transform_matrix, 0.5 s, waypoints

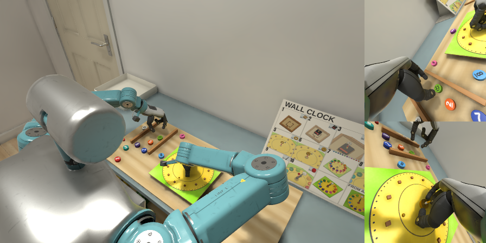R 479 -8 39, 0 -2 -100, 84 54 -1, 18, tips 16 24 107, 17 69 108, 6 44 70. L 556 234 82, 1 0 -100, -91 42 -1, 21, tips 15 -22 124, 15 -72 126, 6 -44 74. Base. Camera -9 -421 801, 58 52 -62, 64 -77 -4
right matrix: -0.536 0.844 -0.002 0.479 0.844 0.536 -0.018 -0.008 -0.015 -0.011 -1.000 0.039; gripper: 0.018; thumb: 0.016 0.024 0.107; index: 0.017 0.069 0.108; middle: 0.006 0.044 0.070
left matrix: -0.416 -0.909 0.006 0.556 -0.909 0.416 0.000 0.234 -0.002 -0.005 -1.000 0.082; gripper: 0.021; thumb: 0.015 -0.022 0.124; index: 0.015 -0.072 0.126; middle: 0.006 -0.044 0.074
base: 0.000 0.000 0.000

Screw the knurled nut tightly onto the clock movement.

right matrix: -0.934 0.356 0.006 0.480 0.356 0.934 -0.006 -0.007 -0.008 -0.003 -1.000 0.040; middle: 0.006 0.044 0.074
left matrix: -0.416 -0.909 0.004 0.557 -0.909 0.416 0.000 0.234 -0.002 -0.004 -1.000 0.081; thumb: 0.015 -0.021 0.124; index: 0.015 -0.072 0.125; middle: 0.006 -0.044 0.075
